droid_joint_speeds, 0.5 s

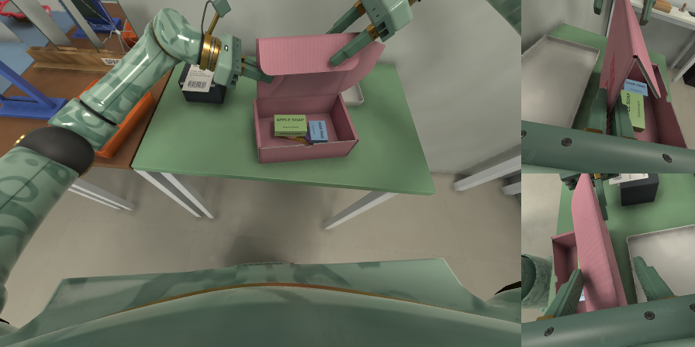R joints 97 46 -70 81 -91 95 -84, 597 -176 206, -1 68 -74, 100 0 -1, 66. L joints 73 21 -54 80 -95 69 -72, 595 -39 147, 0 -91 -42, -100 0 0, 6. Torso joints 202. Base. Camera 191 -3 452, 43 -2 -90, -5 -100 0

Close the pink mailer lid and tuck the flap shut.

[0.17, 0.08, 0.01, -0.03, 0.02, 0.22, -0.08, 0.40, 0.00, 0.00, 0.00, 0.00, 0.00, 0.00, 0.00, 1.00, 0.000, 0.000, 0.000, 0.000]
